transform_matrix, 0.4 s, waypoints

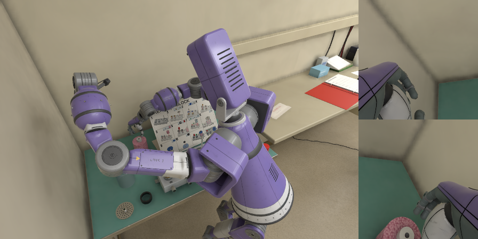R 613 36 138, -1 0 -100, 98 17 -1, 48, tips 15 16 125, 24 78 126, 6 79 125, -10 40 66. L 599 263 423, 0 0 -100, -100 0 0, 12, tips 17 -28 106, 17 -66 108, 6 -43 74, -10 -41 66. Base. Camera -140 592 910, 48 -63 -61, -82 -57 -7
right matrix: -0.174 0.985 -0.009 0.613 0.985 0.174 0.001 0.036 0.003 -0.009 -1.000 0.138; gripper: 0.048; thumb: 0.015 0.016 0.125; index: 0.024 0.078 0.126; middle: 0.006 0.079 0.125; ring: -0.010 0.040 0.066
left matrix: -0.004 -1.000 0.004 0.599 -1.000 0.004 -0.001 0.263 0.001 -0.004 -1.000 0.423; gripper: 0.012; thumb: 0.017 -0.028 0.106; index: 0.017 -0.066 0.108; middle: 0.006 -0.043 0.074; ring: -0.010 -0.041 0.066
base: 0.000 0.000 0.000

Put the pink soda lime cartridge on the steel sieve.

right matrix: -0.185 0.983 0.004 0.611 0.983 0.185 -0.003 0.033 -0.004 0.004 -1.000 0.097; thumb: 0.015 0.015 0.125; index: 0.023 0.078 0.125; middle: 0.006 0.078 0.125; ring: -0.010 0.040 0.067
left thumb: 0.017 -0.027 0.106; index: 0.018 -0.066 0.108; ring: -0.010 -0.040 0.065
